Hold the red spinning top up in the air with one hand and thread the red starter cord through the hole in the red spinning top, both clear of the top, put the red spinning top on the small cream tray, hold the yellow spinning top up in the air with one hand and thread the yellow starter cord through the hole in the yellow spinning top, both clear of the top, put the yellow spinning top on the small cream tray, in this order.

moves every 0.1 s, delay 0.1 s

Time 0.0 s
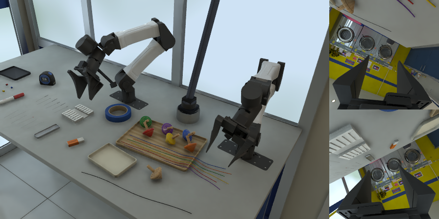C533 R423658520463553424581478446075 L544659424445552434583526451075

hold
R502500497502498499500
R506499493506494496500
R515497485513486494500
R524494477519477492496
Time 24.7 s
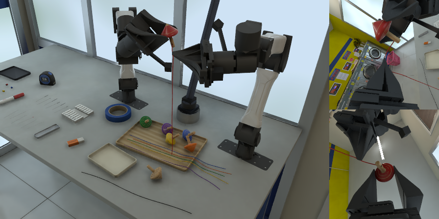C533 R507564457557434450548477585048 L505580437401514504515592536000

L502494515489500501500
L502494515489500500500
L501496515489499499500
L501497514489499500500
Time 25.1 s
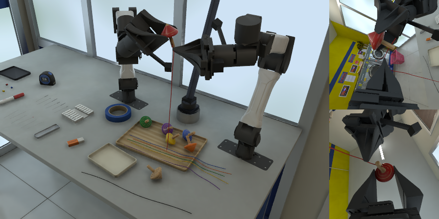C533 R507564457557434450548477585048 L505579442401515502515596524000

L501497514489499500500
L502497513490499500500
L502497511492499500500
L502497508494499500500
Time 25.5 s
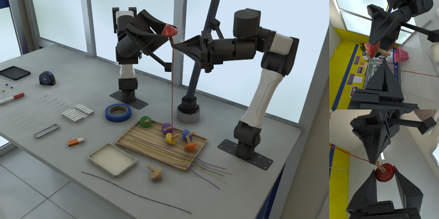C533 R507564457557434450548477585048 L505579447401515499515598512000

hold
hold
hold
hold
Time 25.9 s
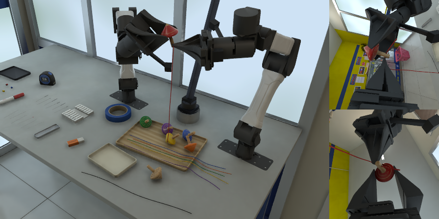C533 R507564457557434450548477585048 L505579448401515499515598509000

hold
R500496501
hold
hold
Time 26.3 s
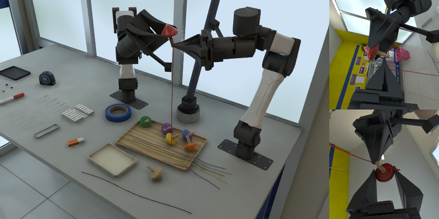C533 R507564457557434450548477585048 L505579448401515499515598509000

hold
R500496501498500500500 L502497502499500500510
L502497502499500500509
hold
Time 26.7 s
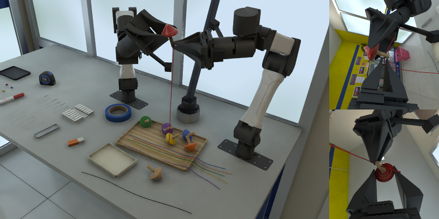C533 R507564457557434450548477585048 L505579448401515499515598509010

L501497502
hold
L505497503
L509498506499500500504
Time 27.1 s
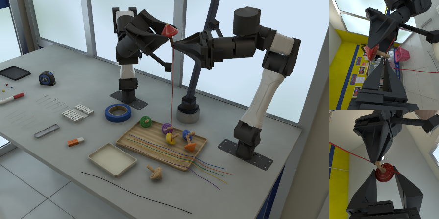C533 R507564457557434450548477585048 L506579448401515499515598509008

L513501511497499500500
L515505516494496499512
L509509522487493499500
L498512524483492499500
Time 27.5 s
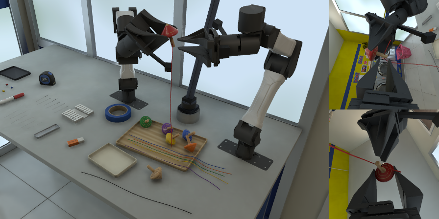C533 R507564457557434450548477585048 L510579452401515493515599503022

L488509515488494499500
L482504502
L485499497498497500500
L488498498
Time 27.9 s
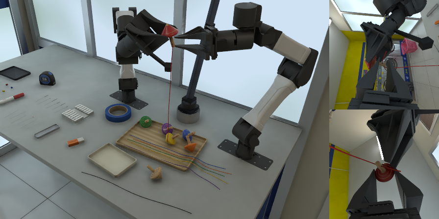C533 R507564457557434450548477585048 L506582457402515486516598491022

hold
hold
hold
hold
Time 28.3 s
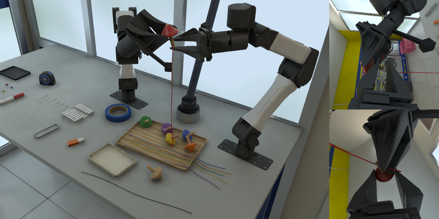C533 R507564457557434450548477585048 L504583457402516485518598491022

hold
hold
hold
L499494498499499502478
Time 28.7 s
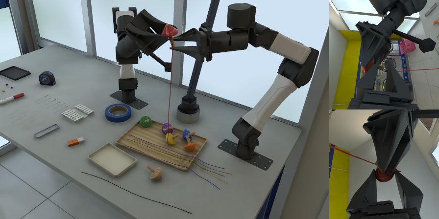C533 R507564457557434450548477585048 L504583457402516485518598491022

hold
L498494499
hold
hold
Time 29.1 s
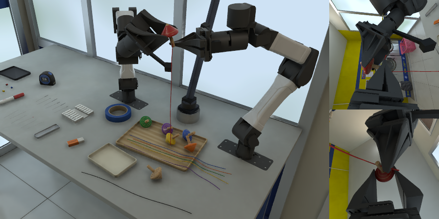C533 R507564457557434450548477585048 L504583457402516485518598491000

hold
R499496500 L500495500
R498496497497499501500 L501498503
R498497493 L502501508499499501500
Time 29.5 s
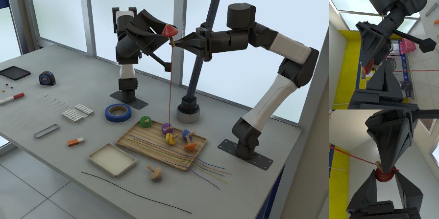C533 R507564457557434450548478585048 L504583457402516485517598491000

R495498486 L501505514
R492500480 L500507517499500500500
R491502477 L498509518
R491503477 L498509518499499500500
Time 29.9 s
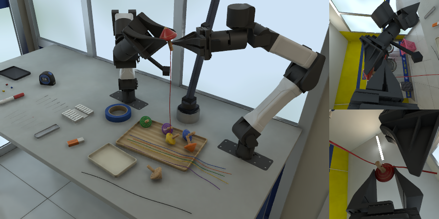C533 R506565450558435451548479585048 L504584463402515486517598489000

R492503477 L498509517
R493503480 L499506514
R495502485498500501500 L499504510499498501500
R496500491 L499502506
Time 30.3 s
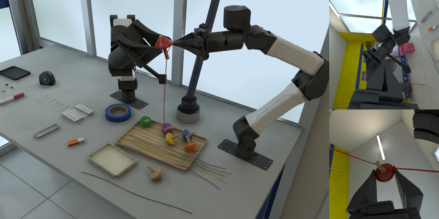C533 R503568442558434451548479585048 L504587469402516486518598488000

L499501502
hold
hold
hold
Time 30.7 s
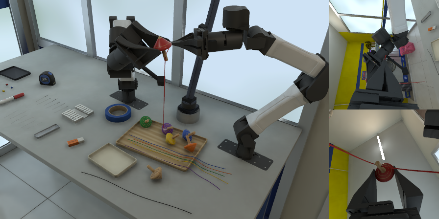C533 R503568441558435452548480585048 L504588470402516485518598487000

hold
hold
L499500499501499501514
hold
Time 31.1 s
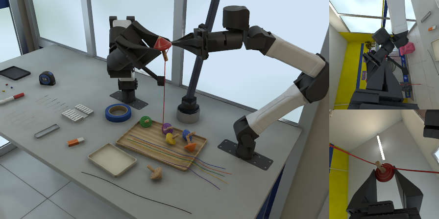C533 R503568441558434452548480585048 L504588470402516485518598487000

hold
hold
hold
hold
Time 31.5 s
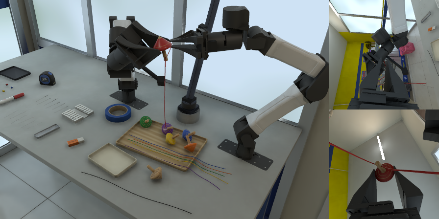C533 R503568441558434452548480585048 L504588470402516485518598487014

L500499499
R502503493500501503500 L506497496500500501500
R506509485501504507500 L515494491
R508520472502508515500 L531494485500500500500
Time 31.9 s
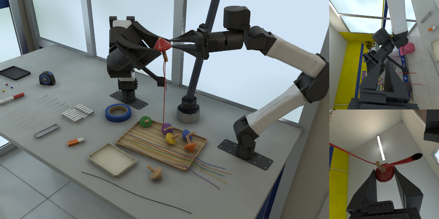C533 R503569439559436451549481585048 L505588469402516485517598487014

R510530461503511523500 L544495480501500499507
R514540457504510530500 L540510472498497493500
R516547459504508533500 L524529463494494485506
R516551467503505535500 L512545459492494478500
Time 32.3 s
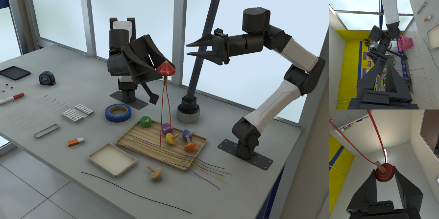C533 R507581425568459440565496576048 L517591459405523480525596487027

R515552474502503535500 L507551457491494475507
R513553482501501535500 L508557459491497472500
R510556487501501536500 L513562460491500469508
R506558493502501536500 L519566465493503466500
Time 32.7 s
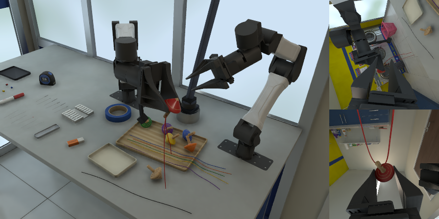C533 R511601416577495436563526573048 L521611442419550469557579478041

R502560498503502537500 L525570470494506463508
R495562503504503538500 L532570475496510460500
R487562508505504538500 L539567477498513459507
R480552512505505538500 L544560482501517460500
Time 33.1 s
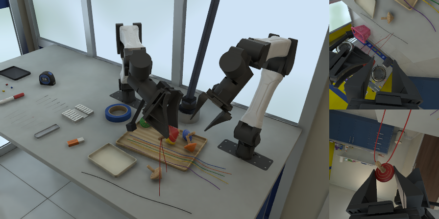C533 R511624417567535435546550573048 L530635430449580469584541465057

R475542516504505538500 L547552487504519461503
R473538521505504538500 L539538493505517469500
R471536526507503539500 L530526496505513478500
R470527528507500538500 L519515499504508487500
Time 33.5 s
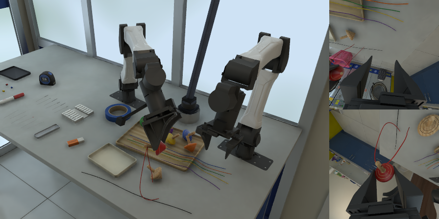C533 R501642423537566434520563575048 L545652425483596479584503445060

R470518528507496537500
R468517530510493535500
R467520532513490532500
R466527534517487528500
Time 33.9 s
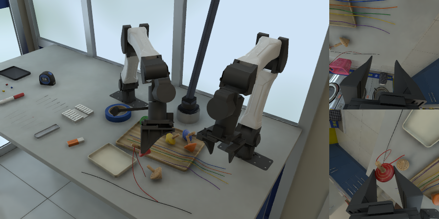C533 R489654433503584446486554583048 L547654424488597481581499441060

R467533533520486522500
R473528527518489515500
R477518519513493510500
R486509511507496506500
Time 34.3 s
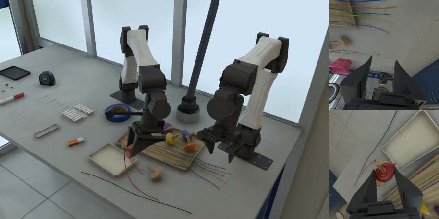C533 R479666444487593466460526588048 L547654424488597481581499441060

R491506507
hold
R495502504502500502500
hold
hold
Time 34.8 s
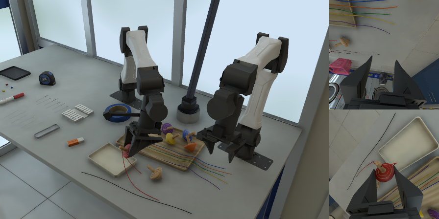C533 R477667445485594469457522588048 L547654424488597481581499441060

R493500502499500502500
R491500503498500501500
R486505506497500501500
R483509509
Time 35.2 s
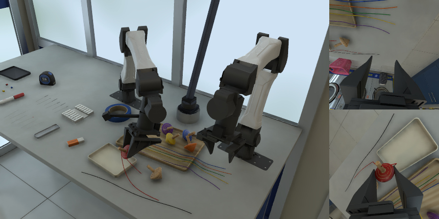C533 R475669446484594469457522588048 L547654424488597481581499441060

R483513509496500501500
R487515506
R492518503498499501500
R494520502500499501500
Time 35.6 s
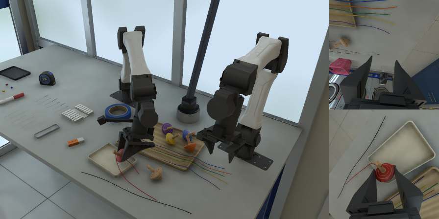C533 R470677450484593468457523587048 L547654424488597481581499441060

R496515501
R497513501
hold
hold
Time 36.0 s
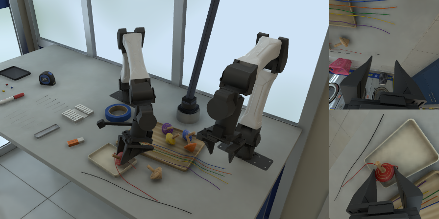C533 R469681450484593467457524587048 L547654424488597481581499441060

hold
R497507501502500501511
hold
hold
hold
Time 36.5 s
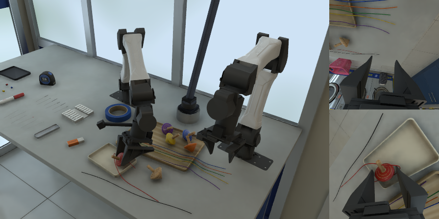C533 R469681450484593467457523587059 L547654424488597481581499441060

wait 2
R498502500
R500487500499500500500
R501470500498501500500
R502456501497501500500
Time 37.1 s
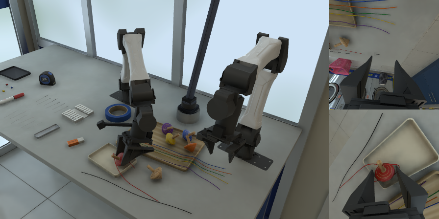C533 R470681450484593468456523587059 L547654424488598481581499441060

R503450502
R504454502
R504463502
R503476502
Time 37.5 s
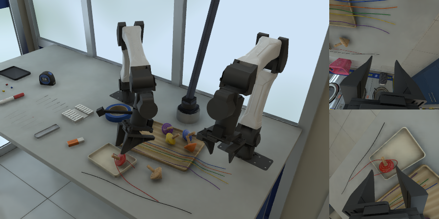C533 R470668452484593467457523587059 L547654424488598481581499441060

hold
hold
hold
R500496502499506496500
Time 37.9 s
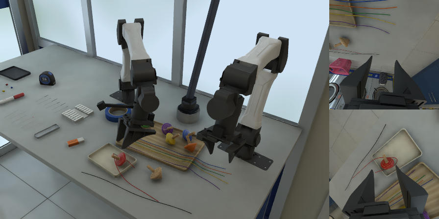C533 R471664452484593467457523587059 L547654424488598481581499441060

R499502505500513492500
R501506510501523487500
R501509514502533484500
R503512518503539482500
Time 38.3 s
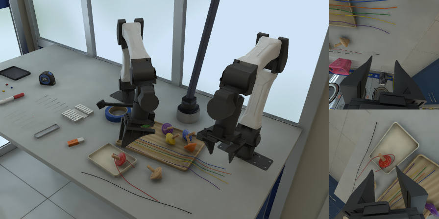C533 R471665455488595470479527594059 L547654424488598481581499441060

R505514521505542482500
R509513522507543482500
R512510521507544483500
R515507520507544485500
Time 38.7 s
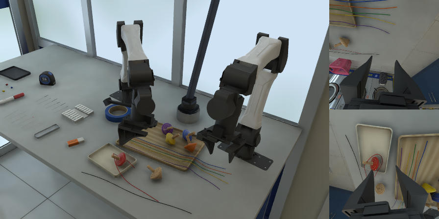C533 R473669463497598480538520590059 L547654424488598481581499441060

R517506519508544486503
R519504517510544486500
R521502515511545487500
R522499512512545488500
